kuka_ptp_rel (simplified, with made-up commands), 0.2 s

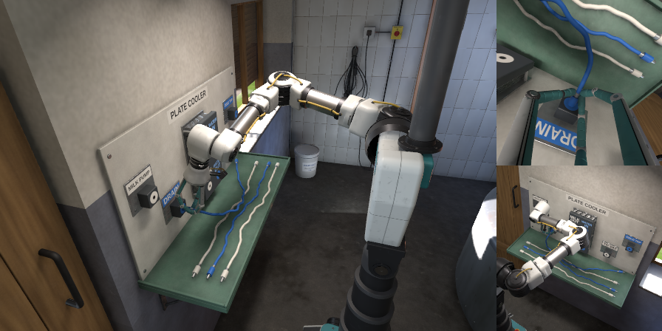R joints 103 20 -106 106 79 -75 -2, 618 35 133, 29 0 -96, -1 100 0, 4, tips 0 -14 198, 5 3 199, 1 6 195. Torso joints 373. Base. Camera 99 709 782, 35 -79 -50, -92 -38 -4

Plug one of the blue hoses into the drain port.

PTP_REL {A1 0.23, A2 -0.10, A3 0.20, A4 0.52, A5 0.17, A6 -0.29, A7 0.53}
GRIP(26.3)
SET_thumb({thumb_x 0.0, thumb_y -30.0, thumb_z 10.1})
SET_index({index_x 37.7, index_y 21.2, index_z 15.6})
SET_middle({middle_x -33.3, middle_y 19.0, middle_z 14.0})
